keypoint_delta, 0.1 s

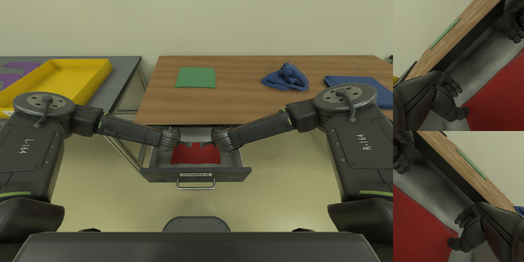R 86 547 366, 0 100 7, 0 -7 100, 31, tips 13 18 105, 18 61 106, 3 61 105, -10 62 102, -23 63 92. L -92 547 367, 0 100 7, 0 7 -100, 31, tips 13 -17 104, 18 -61 105, 3 -62 105, -10 -61 102, -23 -63 92. Base. Head 0 52. Camera 1269, 0 79 62, 100 0 0

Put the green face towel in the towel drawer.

R499462494503497482502502491t500499500i500500500m500501500r500500500l500500500 L500462495500497491500502482t500500500i500500500m500500500r500500500l500500500 B500500500 E500500
